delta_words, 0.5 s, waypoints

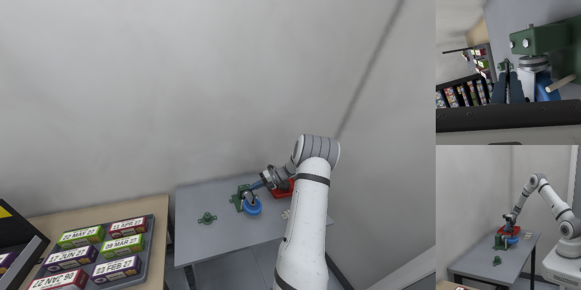R 184 611 558, -86 51 -6, 51 86 4, 5. Camera 744, 0 52 86, 100 0 0

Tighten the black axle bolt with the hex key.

R down 3 away 1 tipaway 0 close 5
